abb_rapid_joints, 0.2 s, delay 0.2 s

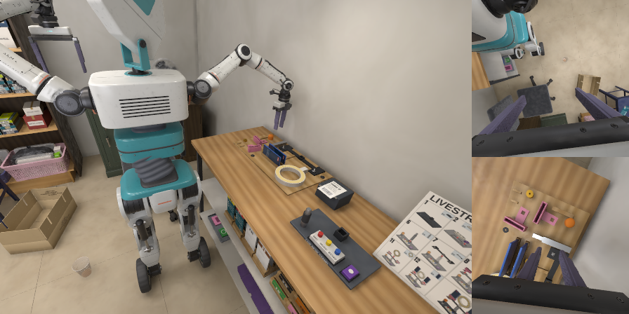R joints -41 128 -84 74 -138 -60 52, 84 -749 159, 0 1 -100, 31 -95 -1, 46. L joints -11 134 45 100 -40 104 -141, 338 283 472, 0 0 -100, 0 100 0, 128. Torso joints 398. Base. Camera -870 37 720, 73 -39 -56, -43 -90 6
T_ROB_R: MoveAbsJ [-40.7,128.3,-84.3,73.9,-137.6,-60.4,51.7], vmax, fine, tool0;
T_ROB_R: g_MoveTo 45.6;
T_ROB_L: MoveAbsJ [-10.6,134.2,45.0,99.7,-40.4,104.1,-141.2], vmax, fine, tool0;
T_ROB_L: g_MoveTo 128.0;
Set_torso [397.8];
Set_base [0.0,0.0,0.0];

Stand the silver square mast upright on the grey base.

T_ROB_R: MoveAbsJ [-40.3,128.1,-84.6,73.9,-137.5,-60.4,51.3], vmax, fine, tool0;
T_ROB_L: MoveAbsJ [-10.7,134.5,45.0,99.6,-40.3,104.1,-141.2], vmax, fine, tool0;
Set_base [0.0,0.0,3.7];
